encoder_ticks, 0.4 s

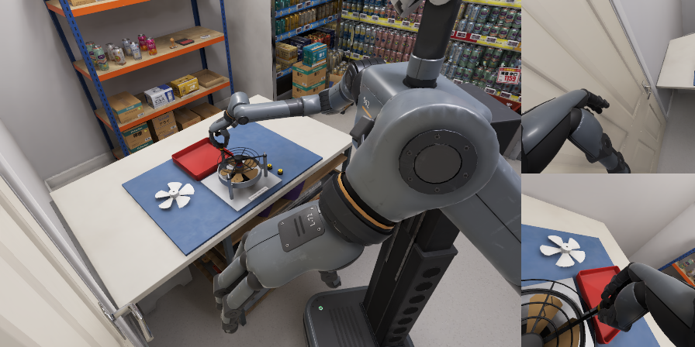R joints -3 50 0 93 36 -55 23, 533 -535 166, -1 0 -100, 95 -30 -1, 17, tips 16 27 123, 25 60 125, 6 61 124, -13 41 59. L joints -5 88 50 121 94 -97 28, 429 416 615, 0 0 -100, -100 0 0, 96, tips 17 13 122, 29 -106 123, 6 -107 125, -18 -107 121. Torso joints 863. Base. Camera 459 602 946, -6 -76 -65, -99 12 -5
2018,2612,2051,3106,2453,1418,2313,17,16,27,123,25,60,125,6,61,124,-13,41,59,1990,3049,2619,3422,3116,939,2372,96,17,13,122,29,-106,123,6,-107,125,-18,-107,121,863,0,0,2048

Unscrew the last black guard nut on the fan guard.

2112,2724,2032,2935,2997,1374,1568,2,19,45,118,24,49,121,6,53,121,-13,42,57,1990,3050,2619,3422,3116,940,2372,96,17,13,122,29,-106,123,6,-107,125,-18,-107,121,863,0,0,2048
